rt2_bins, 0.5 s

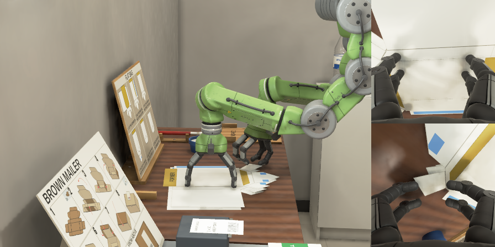R 354 -49 15, 26 6 -96, 71 66 24, 45, tips 18 -32 132, 18 30 131, -18 30 131, -18 -30 131. L 466 138 15, 0 0 -100, 100 2 0, 120, tips 18 68 147, 18 -68 147, -18 -68 147, -18 68 147. Base. Camera 359 1881 617, 10 -97 -24, -99 -10 0

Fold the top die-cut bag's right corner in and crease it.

0 135 136 145 124 131 128 190 128 130 128 128 128 128 128 128 128 128 128 128 128 128 128 128 128 128 14 128 128 128 128 128 128 128 128 128 128 127 128 128 128 128
